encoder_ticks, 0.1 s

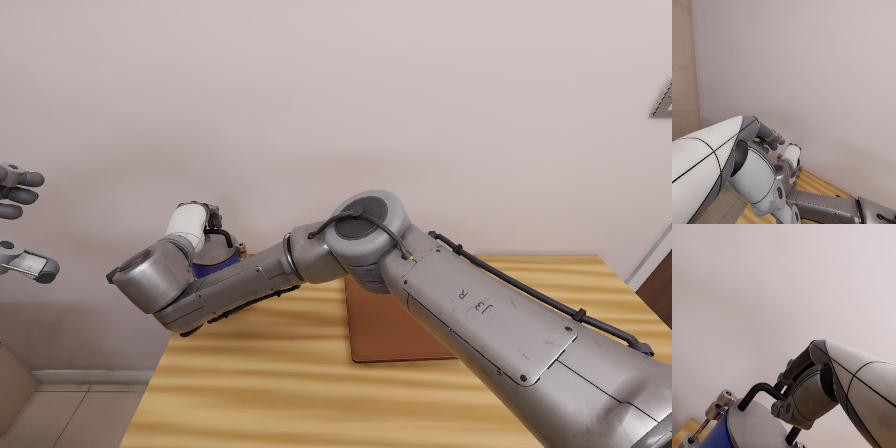R joints 91 -4 -101 69 17 -89 116, 706 250 220, 67 -8 -74, 74 -3 67, 10, tips 16 35 134, 25 62 136, 6 62 135, -11 62 131. L joints -18 108 77 143 -84 78 -55, 358 227 502, 49 -56 -67, -78 -63 -4, 104, tips 9 10 133, 25 -112 135, 7 -113 135, -11 -113 131. Torso joints 713. Camera 142 -1 646, 80 -5 -60, -6 -100 0
3085,2003,899,2833,2237,1038,3367,10,16,35,134,25,62,136,6,62,135,-11,62,131,1848,3274,2922,3673,1087,2940,1418,104,9,10,133,25,-112,135,7,-113,135,-11,-113,131,713

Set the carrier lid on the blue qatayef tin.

3087,2016,944,2839,2289,1064,3326,14,16,33,134,25,65,136,6,66,135,-11,66,131,1848,3275,2922,3673,1087,2940,1419,104,9,10,133,25,-112,135,7,-113,135,-11,-113,131,713
